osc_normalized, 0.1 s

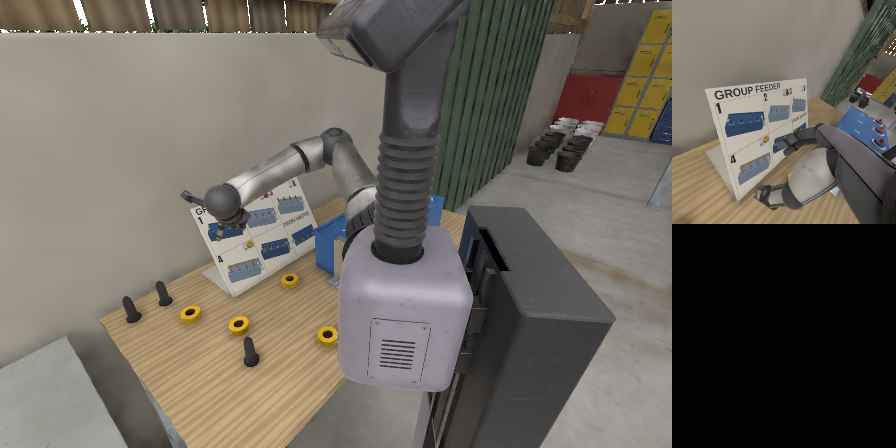R 459 -333 268, 46 -13 -88, -29 -96 0, 51, tips 13 7 104, 20 71 106, 6 71 105, -8 33 55. Base. Camera 89 360 713, 10 -86 -50, -99 -12 0

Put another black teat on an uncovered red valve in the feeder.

[0.000, 0.000, 0.000, 0.000, 0.000, 0.000, -0.29, 0.000, 0.000, 0.000, 0.000, 0.000, 0.000, 0.000, 0.000, 0.000, 0.000, 0.000, 0.000, 0.051, 0.022, 0.080]
